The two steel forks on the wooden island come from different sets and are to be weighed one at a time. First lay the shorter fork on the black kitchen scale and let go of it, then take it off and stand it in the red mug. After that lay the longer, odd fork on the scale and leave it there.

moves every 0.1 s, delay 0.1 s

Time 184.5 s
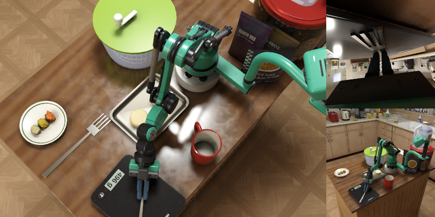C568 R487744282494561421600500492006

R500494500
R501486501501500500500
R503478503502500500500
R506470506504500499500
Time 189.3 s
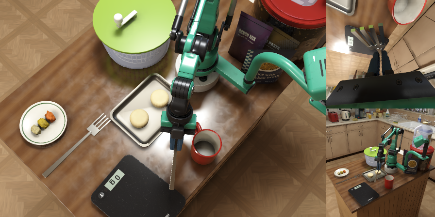C568 R510702308497593464600500491006

R528479531519500498500
R528482531519500498500
R527487529520500498500
R526493527519500497500
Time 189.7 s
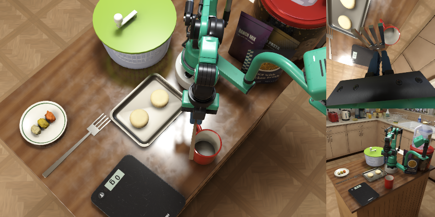C568 R522694322499600491600501491006

R523501522518500498500
R518508515515500498500
R512513507511500498500
R505513501506500499500
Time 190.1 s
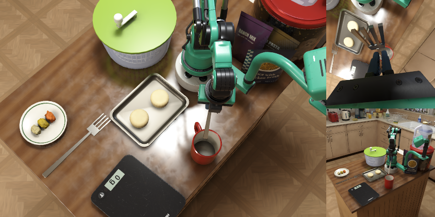C568 R531695330501599515600500491006

R501508499
R500503499501500500500
hold
hold
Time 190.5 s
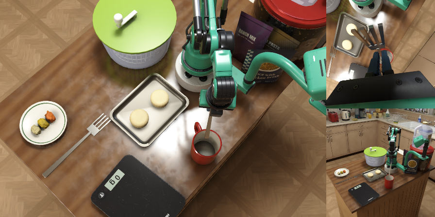C568 R531698330502598519600500491006

R500505498
R500512497
R500522494
R499531492
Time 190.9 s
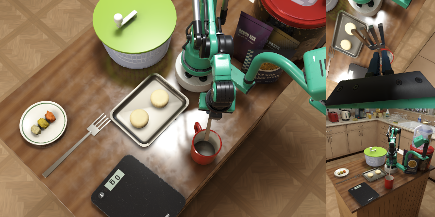C568 R531702329502598519600500491006

R499536491
R499537490
R499534490
R499527491
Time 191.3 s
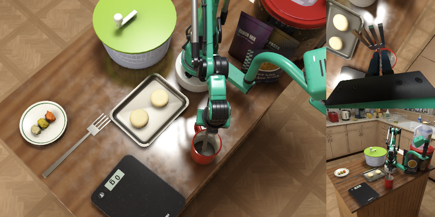C568 R531717325502598519600500491006

R499519493
R499512496
R500506498
hold
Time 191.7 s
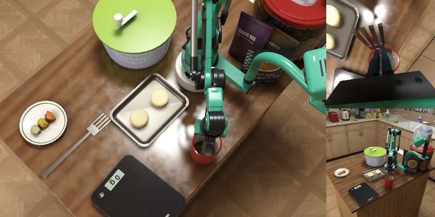C568 R531725323502598519600500491006

R500500500
hold
R500500500500500500516
hold
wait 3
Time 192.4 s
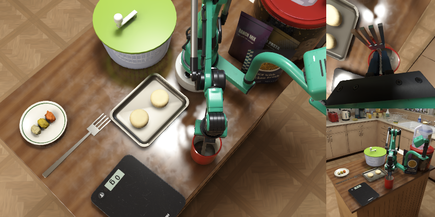C568 R531725322502598519600500491014

hold
R500499500
R500494499
R500488498
R499479497
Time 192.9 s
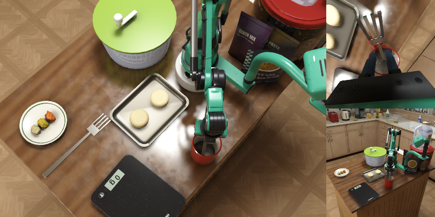C568 R531724322502598519600500491022

R499473496
R500476496
R500484497
R500492499
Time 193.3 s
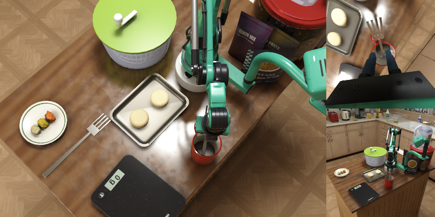C568 R530714321502598519600500491022

hold
hold
hold
R494500500499501501500
R486500500497502503500
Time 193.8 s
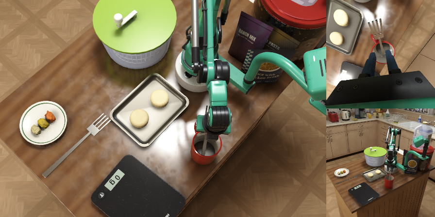C568 R530712321501598519600500491022

R476501500494504505500
R467502500491506507500
R459503500489507508500
R454505501488508509514
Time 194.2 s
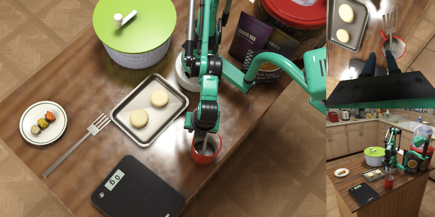C568 R521712320496599511599506485022

R453507501488509509500
R452509501487509509500
R452510500486509509500
R452511500486509508500
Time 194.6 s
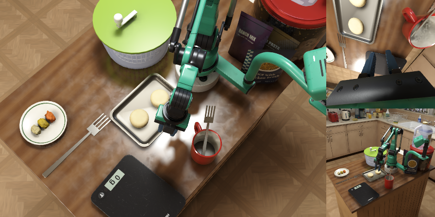C568 R501715320484599494595513471032

R450513501486508508500
R452514501486508507500
R451515500485509507500
R452515500485508507500
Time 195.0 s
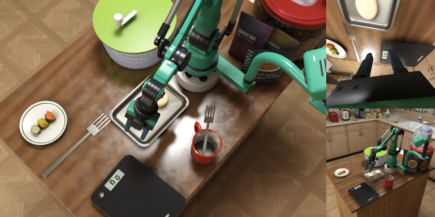C568 R480721321472593476589515456036

R451517501484508506500
R452518501484508506500
R451519501484507506500
R453520501484506505500
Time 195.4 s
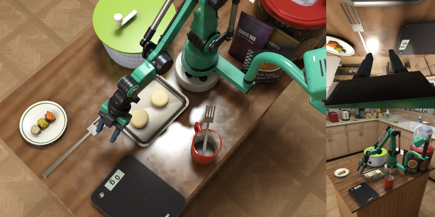C568 R459728321460583460581511443036

R459519501486506504500
R465518501488505503500
R475514500491504502500
R484509500494502501500
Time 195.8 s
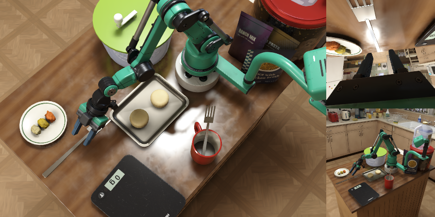C568 R441736321452570448576503435036

hold
R498501500
hold
hold
R499505498
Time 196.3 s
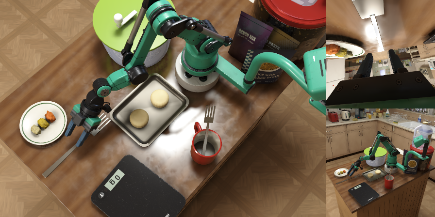C568 R437738321451567445574500433036

R497511497
R496517497
R496521497
R497520497
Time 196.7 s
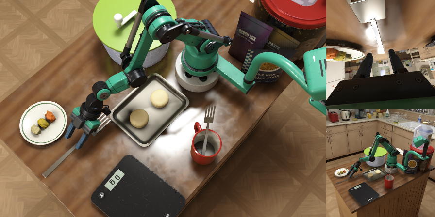C568 R436743320451567445575500433036

R499514499
R500507500
hold
R500500500500500500464
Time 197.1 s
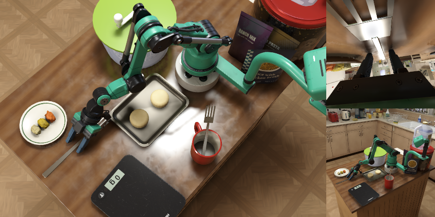C568 R435749319450567445575500433036

hold
hold
hold
hold
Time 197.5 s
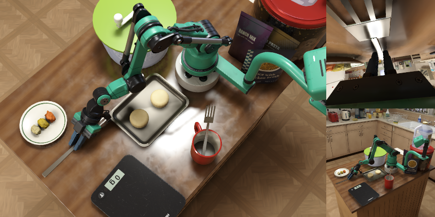C568 R435749319451567445575500433010

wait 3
R501495499
R502488498500499500500
R507482493500496500500
R514479487500492500500
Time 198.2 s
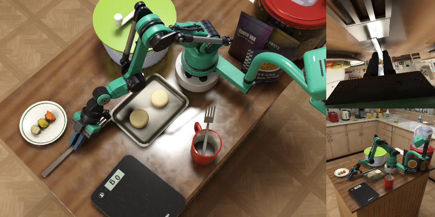C568 R436746318451567444575500434010

R523480480500488500500
R529484475500485500500
R533489472500483500500
R534492471499482500500
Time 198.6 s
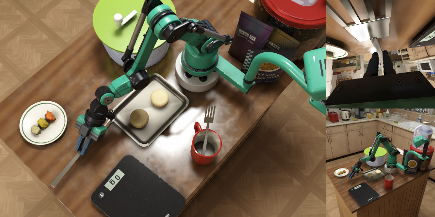C568 R445738311460567438584500446010

R534495472499482500500
R535497472500482500500
R534498472500482500500
R534499472500482500500
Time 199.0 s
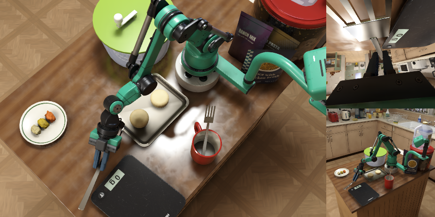C568 R459736299478567429595500470010

R533501473500482500500
R533502473500482500500
R533505474500483500500
R532507475500484499500
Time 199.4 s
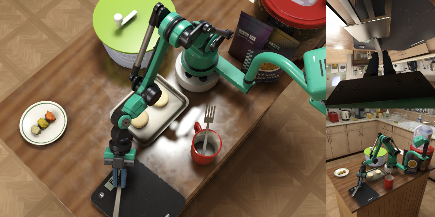C568 R474736287497567426600500497010

R528511479500485499500
R521514484499489500500
R513515490500493500500
R506513495500497500500
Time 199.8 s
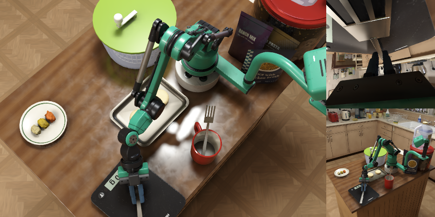C568 R486741278513567427598500518010

R501507499
R500502500
hold
hold
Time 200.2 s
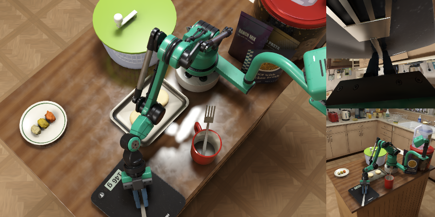C568 R488744277515567427598500520010

R500501500500500500540
hold
hold
hold
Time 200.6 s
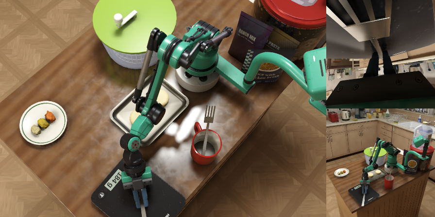C568 R488744277515567427598500520010

hold
hold
hold
hold
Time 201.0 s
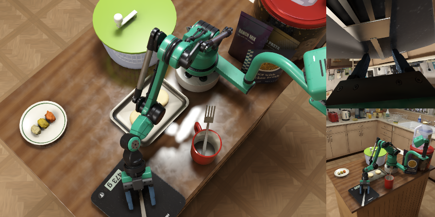C568 R488744277515566427598500520050

R500497500
R500491501
R499480503
R498468507
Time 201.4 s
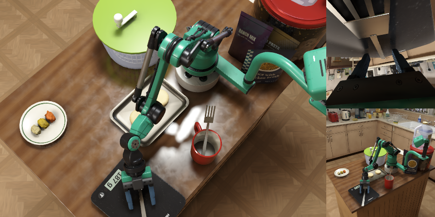C568 R488743277515567427598500521050

R498462512
R497460516
R497466516
R497477512
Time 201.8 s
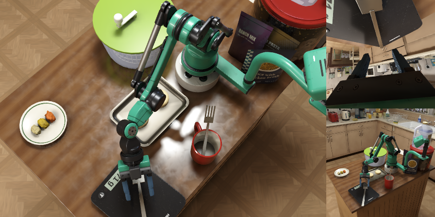C568 R487726283515567427598500520050

R498486508
hold
hold
hold
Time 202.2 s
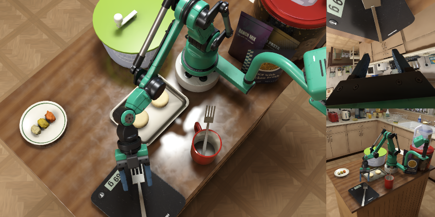C568 R486721286515567427598500520050

hold
hold
hold
hold
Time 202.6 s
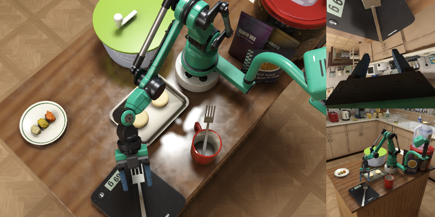C568 R486721285515567427598500520050

hold
hold
hold
hold
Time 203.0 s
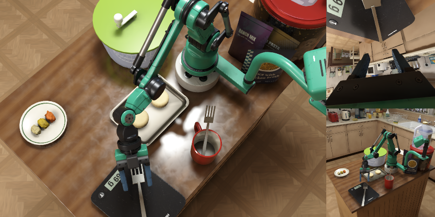C568 R486721285515567427598500520050

done
